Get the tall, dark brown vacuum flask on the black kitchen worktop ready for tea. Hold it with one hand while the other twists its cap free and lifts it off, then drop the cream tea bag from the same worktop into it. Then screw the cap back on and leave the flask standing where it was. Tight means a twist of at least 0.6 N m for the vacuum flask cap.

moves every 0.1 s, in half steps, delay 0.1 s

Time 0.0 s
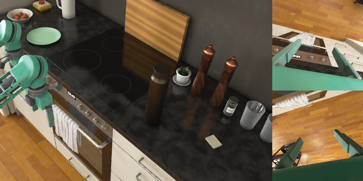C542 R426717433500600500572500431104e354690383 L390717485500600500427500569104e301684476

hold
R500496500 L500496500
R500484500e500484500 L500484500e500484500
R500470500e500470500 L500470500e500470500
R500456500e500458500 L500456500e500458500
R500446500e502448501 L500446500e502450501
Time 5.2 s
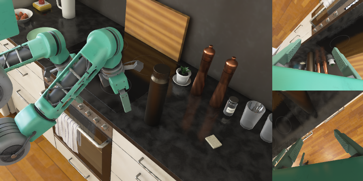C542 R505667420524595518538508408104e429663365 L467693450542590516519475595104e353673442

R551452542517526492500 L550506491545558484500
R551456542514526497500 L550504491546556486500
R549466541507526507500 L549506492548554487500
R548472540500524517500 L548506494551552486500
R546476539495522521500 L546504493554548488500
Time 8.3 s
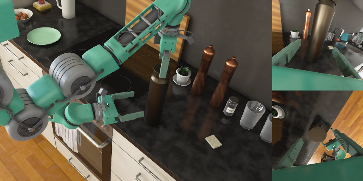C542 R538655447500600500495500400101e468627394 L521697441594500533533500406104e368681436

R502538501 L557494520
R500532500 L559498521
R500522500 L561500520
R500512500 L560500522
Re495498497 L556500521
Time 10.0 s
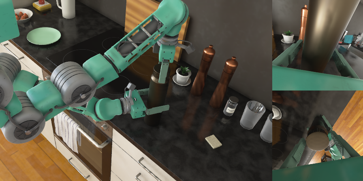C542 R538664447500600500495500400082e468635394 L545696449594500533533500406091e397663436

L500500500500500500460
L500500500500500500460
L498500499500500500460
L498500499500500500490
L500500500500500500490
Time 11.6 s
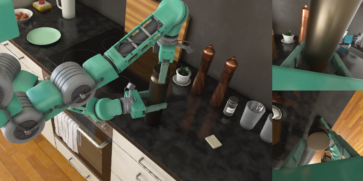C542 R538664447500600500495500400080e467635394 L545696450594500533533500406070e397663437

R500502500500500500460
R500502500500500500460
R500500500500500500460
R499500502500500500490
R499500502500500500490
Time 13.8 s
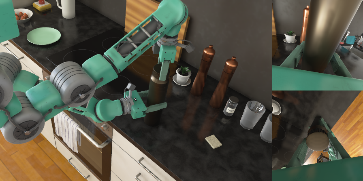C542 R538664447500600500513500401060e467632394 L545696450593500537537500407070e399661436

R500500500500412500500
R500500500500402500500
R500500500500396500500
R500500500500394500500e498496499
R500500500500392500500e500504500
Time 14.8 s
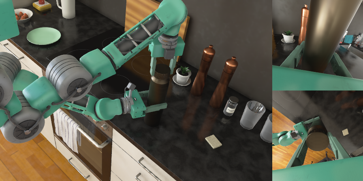C542 R538664447500600500591500541060e466628393 L545696450594500533533500406070e398662436

R502500501500392500500e500500500
R502500501500390500500e500502500 L498500499
R500500500500390500500e500502500
R500500500501392498500
R500500500501392498500e498498499
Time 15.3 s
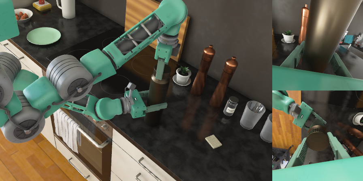C542 R538663447500600500516500599060e465628393 L545696450594501533533499406070e398662436

R502498501500390500500e502502501
R502498501500390500500e503504502
R502498501503390499500e500502500
R500498500503392499500e500500500
R499498502501392498500e500502500
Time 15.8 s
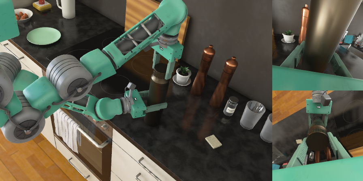C542 R538663447500600500426500567060e466628393 L545696450594501534534499406070e398662436

R501498503500390500500e502502501
R501498503500392500500e502498501
R502498501500394500500e500498500
R499496502500412500500e500500500
R499492502502436501500
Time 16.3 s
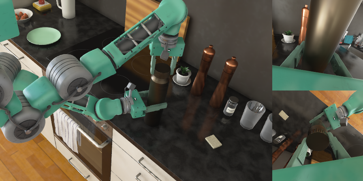C542 R538663447500600499403500475060e466628393 L545696450594500533533499406070e398662437

R499490502502464501500
R502488501
hold
hold
hold
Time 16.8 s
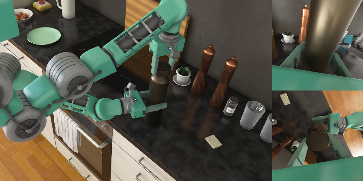C542 R538661447499600500411499454060e466626393 L545696450594500533533499406070e397662437

R499492502
R500484500
R510476490501504498500
R523476477501510498500
R541482458500516500500
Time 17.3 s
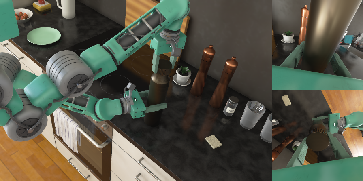C542 R540657445500600500410500457060e467624392 L546696449594500533533501406070e398662436

R556494439498524499500
R563502429500528500500
R567506427500528500500
R567510430500528500500
R562520434498530499500
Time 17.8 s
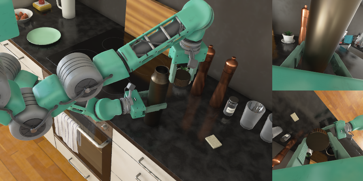C542 R556658427499600500402499480060e476623387 L545696449594500533533500406070e397662436

R548544448499534497500
R533570462501536498500
R523594474500538500500
R517602482500538500500
R513610485500540500500
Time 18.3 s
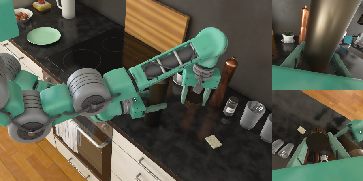C542 R565677417499600500401499514060e480635383 L545696449594500533533500406070e397662436

R512610486500540500500
R513610487501540498500
R515610486499540497500
R513608485499540497500
R513606487501538498500
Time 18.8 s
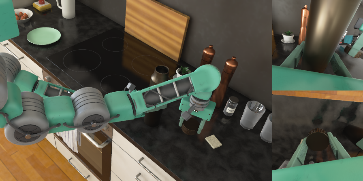C542 R568706413500600500413500549060e480649381 L545696449594500533533500406070e397663436

R513602487500536500500
R511590488500530500500
R507568493501520498500
R505546496501512498500
R503524499
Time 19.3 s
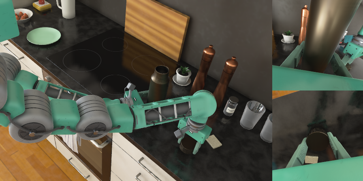C542 R571727411500600500426499567060e482654381 L545696449594499533533500406070e397663436

R502512501
hold
hold
hold
hold
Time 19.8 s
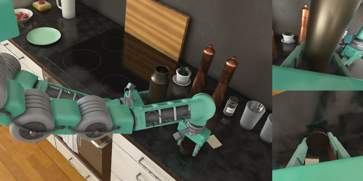C542 R571729411500600500427500568060e482654381 L545696449594500533533500406070e397662436

hold
hold
R497502501
hold
hold
hold
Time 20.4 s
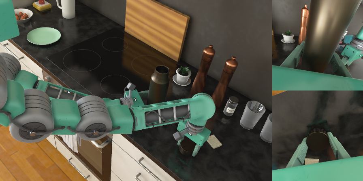C542 R571729411500600500427500568060e482654381 L545696449594500533533500406070e397663436

R499502502500500500522
hold
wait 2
R500500500
hold
R501500498
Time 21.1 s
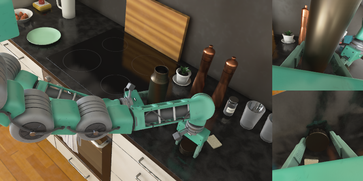C542 R571729411500600500427500568083e482655381 L545696449594500533533500406070e397662436

hold
hold
hold
hold
hold
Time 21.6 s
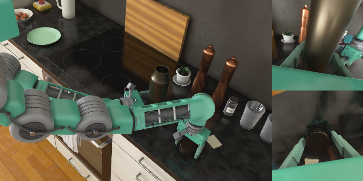C542 R571729411500600500427500568083e482655381 L545696449594500533533500406070e397663436

R500494500
R500484500
R500466500500498500500
R501448498500494500500
R504446491500480500500
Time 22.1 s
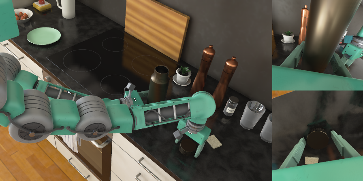C542 R571724411500600500426500567083e481654380 L545696449594499533533500406070e397662436

R506458477500454500500
R509476465500428500500
R512490455499408502500
R513498453499400502500
R516498452500398500500
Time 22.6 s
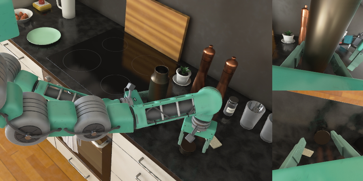C542 R572717404500600500403500525083e481651378 L545696449594500533533500406070e397663437

R512500462500414500500
R508500471500436500500
R506500485500464500500
hold
hold
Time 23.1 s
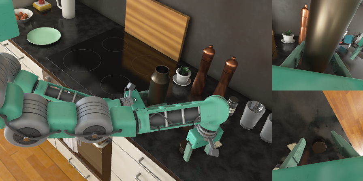C542 R575716395500600500409500458083e483649374 L545696449594500533533500406070e397663436

R499500502500500500500
hold
hold
R500500500
L499502497 B501501500
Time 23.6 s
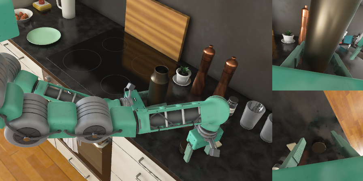C542 R575716395500600500409500458083e483649374 L545696449594500533533500406070e397662436

L495502494 B503501500
R500500500 L494502491 B505500501
L492502487 B507499501
L490500486 B509500501
L487502484 B510500501
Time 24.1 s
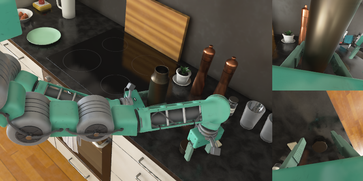C542 R577716397500600500409500458083e485649377 L545696449594500533533500406070e397665438

L485502483500502500500 B511500502
L483500479 B512500502
L483500476 B514500502
L481500475 B515500502
L482500473 B515499502
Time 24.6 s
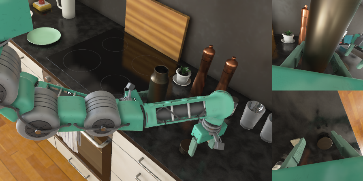C542 R581716403499600500410500457083e490649382 L545696449594500533533500406070e395669441

L479500474 B516499502
L480500472501502498500 B516500502
L480500472 B516500502
L479500471 B517500503
L480500469 B517500503
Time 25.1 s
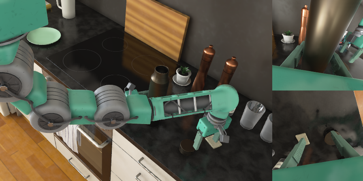C542 R587716411499600500410500456083e496649389 L545696449594499533533500406070e395673446

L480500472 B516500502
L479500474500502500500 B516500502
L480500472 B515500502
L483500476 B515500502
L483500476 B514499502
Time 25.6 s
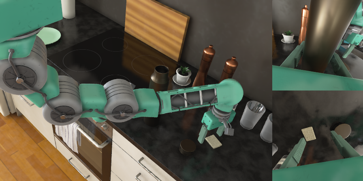C542 R593716419500600500410500455083e502649397 L545696450594500533533499406070e396676451

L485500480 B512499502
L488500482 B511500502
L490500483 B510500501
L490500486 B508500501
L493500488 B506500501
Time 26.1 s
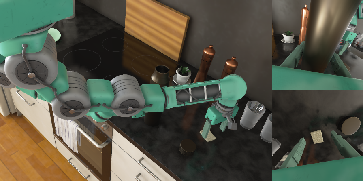C542 R597716424500600500411500455083e506649401 L545696450594500534534500406070e397677454

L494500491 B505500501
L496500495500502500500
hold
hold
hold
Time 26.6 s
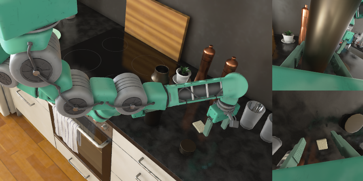C542 R598716426500600500411500455083e507649402 L545696450594499533533500406070e397677455

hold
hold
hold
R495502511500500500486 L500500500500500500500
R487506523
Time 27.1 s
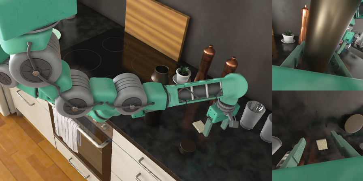C542 R598716426500600500411500455083e507649403 L545696450594500533533500406070e396677455

R475510541500502500500
R467512555
R463516564500504500500
R467516560
R473510547
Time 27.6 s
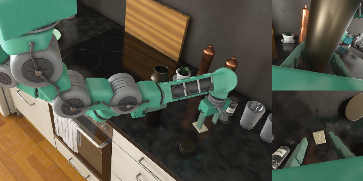C542 R591719439500600500410500457069e502653407 L545696450594499533533499406070e397677455

R481508531
R491502516
hold
hold
hold
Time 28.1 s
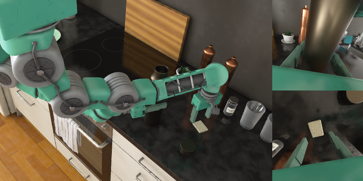C542 R588721445500600500410500457069e500654409 L545696450594499533533499406070e396677455

hold
hold
R501500498
hold
R503500499
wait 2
R501506498500500500486
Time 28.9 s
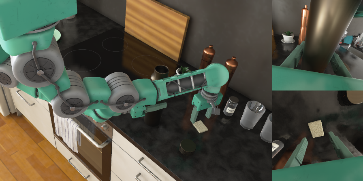C542 R588721445500600500410500457069e501654409 L545696450594499533533499406070e396677455

R501512498
R502518497
R502524497
R502526497
R501524498
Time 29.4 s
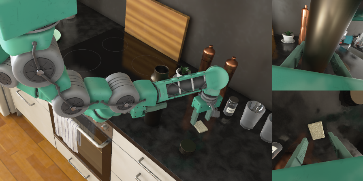C542 R589725444500600500410500457058e501654409 L545696450594500533533500406070e396677455

R502522501
R502520501
R500516500500498500500
R500514500
R500508500
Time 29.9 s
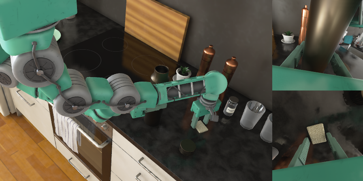C542 R589730444500600500410500456055e502655409 L545696450594499533533499406070e396677455

hold
hold
R498504499500500500490
R498504499500500500488
hold
hold
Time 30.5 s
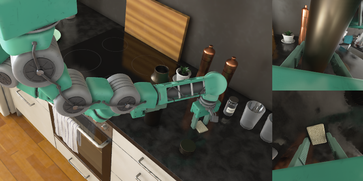C542 R589731444500600500410500456049e502655409 L545696450594499533533499406070e396677455

hold
R500500500500500500496
hold
hold
hold
hold
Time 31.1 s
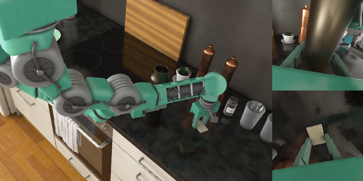C542 R589731444500600500410500456041e502655409 L545696450594499533533499406070e396677455

hold
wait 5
R500488500
R500472500
R500452500
R500438500
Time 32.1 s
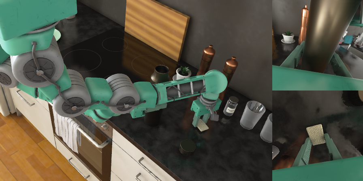C542 R589727444500600500410500456041e501655409 L545696450594499533533499406070e396677455

R502444501
R500462500
R500482500
hold
hold
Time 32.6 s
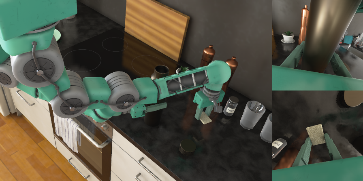C542 R589717444500600500410500456041e501652409 L545696450594500533533500406070e396677455

hold
hold
L502500501 B499500500
L504500505 B497500500
L506500509 B496500499
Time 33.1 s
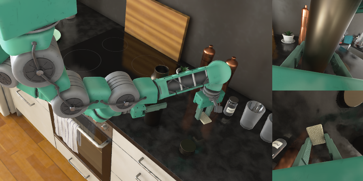C542 R589717444500600500410500456041e501652409 L545696450594499533533499406070e396677455

L508500510 B494500499
L510500514 B492500499
L513500516 B491500499
L514500519 B490500499
L515500520500498500500 B488501499
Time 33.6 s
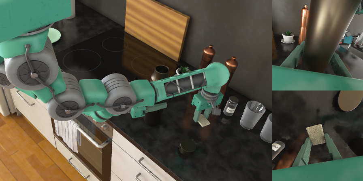C542 R586717440500600500410500456041e498652405 L546696450595500533533499405070e396676452

L516500523 B487501498
L517500524 B486500498
L521500526 B485500498
L521500526 B485500498
L521500529 B484501498
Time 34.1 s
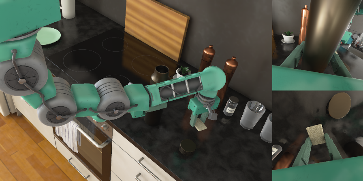C542 R581717433500600500410500457041e492652398 L545696450594499533533499406070e396674448

L521500529 B484500498
L521500529500498500500 B483500498
L521500529 B483500498
L521500529 B484501498
L520500528 B484501498
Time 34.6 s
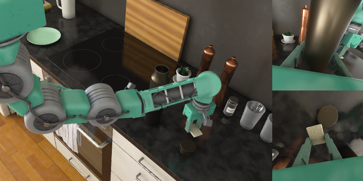C542 R575717425500600500409500458041e486652391 L545696450594499533533499406070e396670443

L521500529 B484500498
L519500525500498500500 B485500499
L519500522 B486500499
L516500523 B487501498
L517500521 B488501498
